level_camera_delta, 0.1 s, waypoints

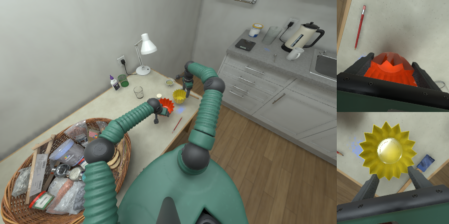R 147 734 664, 0 100 0, -25 0 97, 74. L -52 723 444, 10 93 35, -96 0 27, 95. Base. Camera 844, 0 84 54, 100 0 0

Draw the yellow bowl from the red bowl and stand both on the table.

R500504500500499500495 L499499499501500500496 B500499500
